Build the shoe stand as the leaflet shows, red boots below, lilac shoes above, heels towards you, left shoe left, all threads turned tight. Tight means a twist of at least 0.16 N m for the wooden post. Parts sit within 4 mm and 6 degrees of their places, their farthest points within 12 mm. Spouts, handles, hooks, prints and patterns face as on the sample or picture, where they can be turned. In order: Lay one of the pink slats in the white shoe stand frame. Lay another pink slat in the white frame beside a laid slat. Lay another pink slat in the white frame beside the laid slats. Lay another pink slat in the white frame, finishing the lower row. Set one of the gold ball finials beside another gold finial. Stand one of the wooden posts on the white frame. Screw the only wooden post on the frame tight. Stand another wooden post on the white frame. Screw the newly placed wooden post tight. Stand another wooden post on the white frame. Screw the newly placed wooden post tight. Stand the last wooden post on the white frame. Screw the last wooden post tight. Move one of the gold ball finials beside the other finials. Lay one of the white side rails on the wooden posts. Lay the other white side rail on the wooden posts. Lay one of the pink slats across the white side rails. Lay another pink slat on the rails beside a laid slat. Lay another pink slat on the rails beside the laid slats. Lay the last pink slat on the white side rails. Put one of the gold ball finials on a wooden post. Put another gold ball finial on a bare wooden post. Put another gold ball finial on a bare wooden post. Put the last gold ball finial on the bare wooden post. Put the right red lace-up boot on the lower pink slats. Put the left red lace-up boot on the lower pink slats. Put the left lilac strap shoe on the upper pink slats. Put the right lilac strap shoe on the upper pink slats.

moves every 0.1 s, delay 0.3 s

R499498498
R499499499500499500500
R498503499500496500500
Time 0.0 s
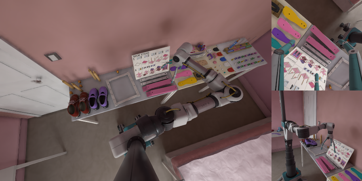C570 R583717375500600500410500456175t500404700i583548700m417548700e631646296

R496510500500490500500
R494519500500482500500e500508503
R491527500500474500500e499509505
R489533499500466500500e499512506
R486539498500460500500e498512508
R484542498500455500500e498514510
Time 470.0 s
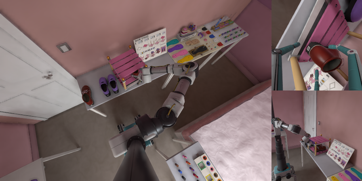C570 R505773398472577557454437563126t500424699i549528699m434538699e594661344

R502476476504502497500
R502476475503502498500
R503476473503502498500
R506477468
R508478463
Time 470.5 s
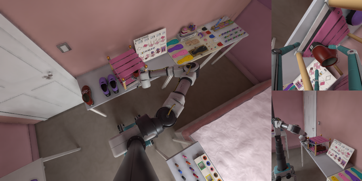C570 R507767390478575563451436559126t500424699i549528699m434538699e596661344

R506479460
R501482460
R485487460499500501500
R469492461
R455495460498501501500e448511534
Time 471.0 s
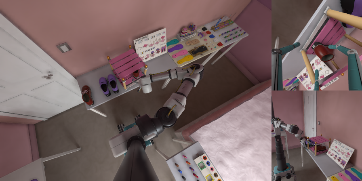C570 R509758377479574564451435558126t500424699i549528699m434538699e601660340

R447497458498501502500e434513538
R444497456498501502500e425517535
R443497455498501502500
R442497456498501502500
R442498457498501502500
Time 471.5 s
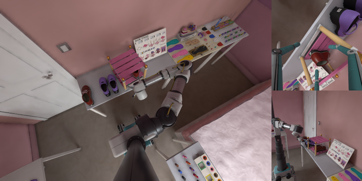C570 R493755359478575563453436560126t500424699i549528699m434538699e580664352

R441498458498501502500
R440498459498501503500e413510504
R439497460e406493501
R438497462499501503500e403480495
R437497464498501502500e412483488
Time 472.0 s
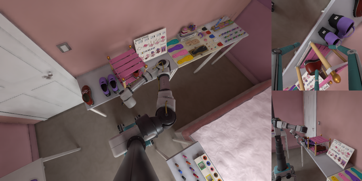C570 R472754344478576561455436563126t500424699i549528699m434538699e553672359

R437497466498501502500e420482483
R436498468498501502500e430490479
R436498470498501502500e440498477
R434498471498501502500e448506475
R434497472498501502500
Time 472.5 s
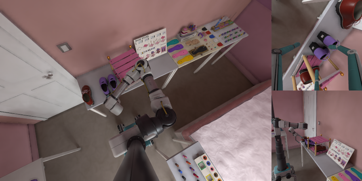C569 R445754328476577559459436565126t500424699i549528699m434538699e508668354

R433497474498501503500
R432497475498500503500
R432498477498500503500
R432497477498500503500e462508468
R434498478498501503500e464509466
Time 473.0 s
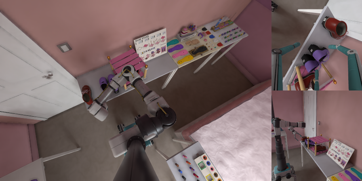C569 R418754317475578558462437568126t500424699i549528699m434538699e488670343

R437498479e467509466
R447502486498500502500
R459506493
R473510500
R485511504
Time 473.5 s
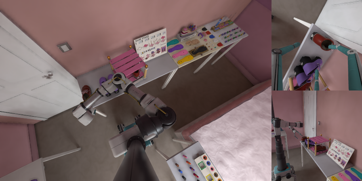C569 R392753309474579556464438570126t500424699i549528699m434538699e473673329

R494508504
R498504503500500501500
hold
hold
hold
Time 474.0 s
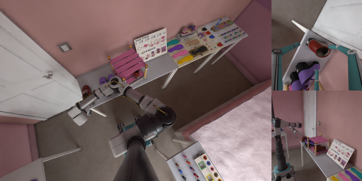C569 R385757310473579555464439570126t500424699i549528699m434538699e471675325

hold
hold
R501499499
R502499499
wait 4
Ri505503500
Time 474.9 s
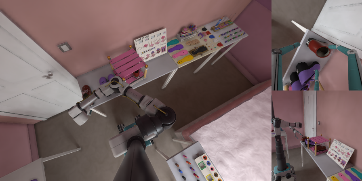C569 R385757310473579555465438571126t500424699i549528699m434538699e471675325

Ri510506500m501499500
Rt500494500i517510500m496502500
Rt500489500i517510500m491505500
Rt500485500i517510500m487508500
Rt500487500i514508500m489506501
Rt500492500i512507500m492505500
Rt500496500i507504500m496502500
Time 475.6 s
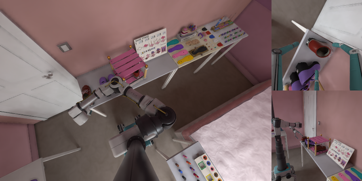C569 R385757310473579555465438571152t500415700i568539700m428542699e471675325

Rt500499500
Rt500505500i495497501m505497501
Rt500505500i486492504m515491505
Rt500506500i486492504m515491504
Rt500508501i487493503m513492503
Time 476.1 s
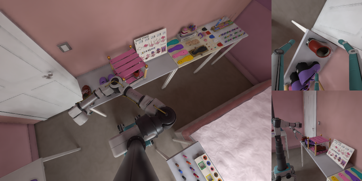C569 R385757310473579555465438571175t500405700i582547700m418547700e471675325

Rt500508501i491495501m508495501
Rt500508500i493496500m507496500
Rt500508500i494496500m507496500
Rt500508499i494496499m506497499
Rt500509500i494496499m506497499
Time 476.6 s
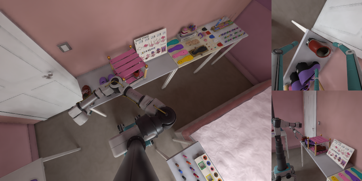C569 R385757310473579555465438571138t500418700i563536704m438536704e471675325

Rt500509500i494497499m506497499
Ri493496499m506496499
Ri493496499m506496499
Ri494497498m506496498
Ri494497498m506497498
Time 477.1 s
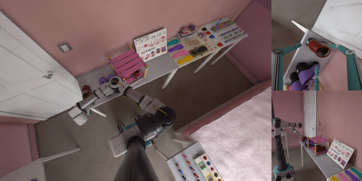C569 R385757310473579555465438571113t500432700i553530703m448530703e471675325

R500501500i495497498m505497498
R498507505
R497514510500499500500
R495521515
R493525517
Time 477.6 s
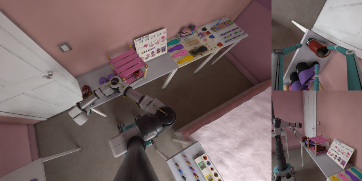C569 R384758311473579555465438571099t500432700i543525700m457525700e471676325

R492527518
R491526518
R491526518
R491525517
R493522515
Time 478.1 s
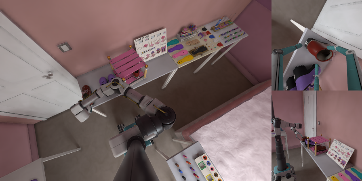C569 R382768317473579555464439570098t500432700i543525700m457524700e472680325

R494518512
R496513510
R496510507
R498506504
R499503502
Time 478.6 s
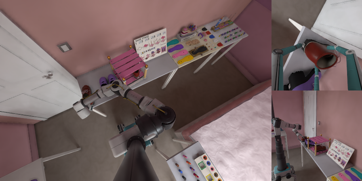C569 R378777324472579555464439570098t500432700i543525700m457524700e472684322

hold
hold
hold
Rt500501500i498499500m503499500
Rt500507500i493496500m507496500
Rt500510500i490494500m510494500
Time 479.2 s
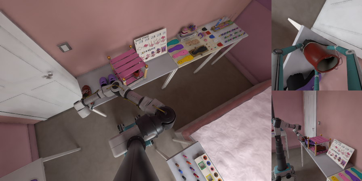C569 R378779325472579555464438570098t500432700i543525700m457524700e472685322

Rt500498500i490494500m510494500
Rt500504500i493496499m507496499
Rt500519499i477487494m523487494
Rt500535497i462480488m537480488
Rt500537496i457477485m542477485
Rt500534497m542477485
Ri459477486m542476485
hold
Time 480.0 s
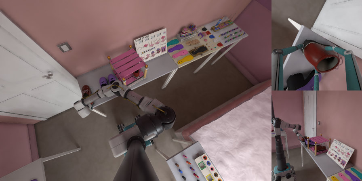C569 R378779325472579555464439571082t500439699i536520699m464520699e472685322

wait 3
R500497498
hold
hold
R500490499
R500483499i462478487m539477486
R500474499e503490508
R501468499
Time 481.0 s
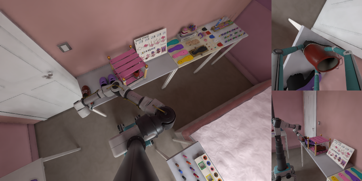C569 R378779325473579554464439571078t500440699i533519699m466519699e472685322

R502455499
R501443499
R501434498
R501429499
R501427499m539476486e502463511
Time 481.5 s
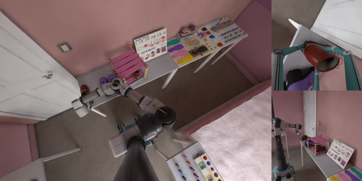C569 R378767325473580554464440571078t500440699i533518699m467519699e473678326

R501426499
R501426498
R502428498
R509436495
R518447491501502501500
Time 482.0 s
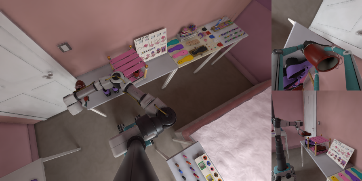C569 R378742325472580554464440571078t500440699i533518699m466519699e474666330

R531466483501505501500e509486509
R543484477500508500500i462480487m539475485
R553501472499510500500
R558510471499511500500
R562515471499511500500e506477504
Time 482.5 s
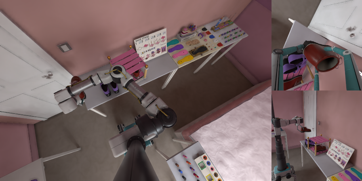C569 R384717321474580554466440572078t500440699i533518699m466519699e477653334

R563517472500511499500e504464501
R564517475500511499500e503466500
R565519476500511499500e503476500
R565520480499512499500e503484500
R566521483500512499500e502482499
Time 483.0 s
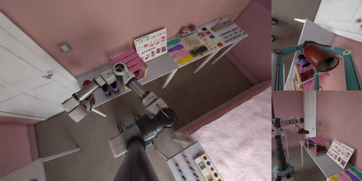C569 R406721311481581555476442577078t500440699i533518699m466519699e479648336

R566521487500512499500e503491501
R566522490501513499500e503498503
R566523494501513499500e503497503
R565524498501513499500e504500504
R564524503501514499500e508506508
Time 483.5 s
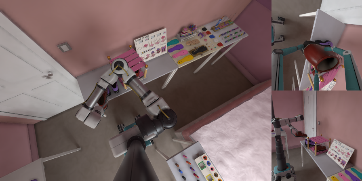C569 R433730304490582556488443581078t500440699i532518699m466518699e480641337

R563525507501514499500
R559527512502514499500
R553528514502512499500
R541529512502510499500
R528529508502509499500
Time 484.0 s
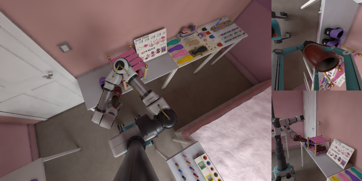C569 R463743305502583556504444583077t500440699i532518699m466518699e485645341

R515530504502507499500
R507531501502506499500
R503530500503505499500
R501526499502505499500
R500517498
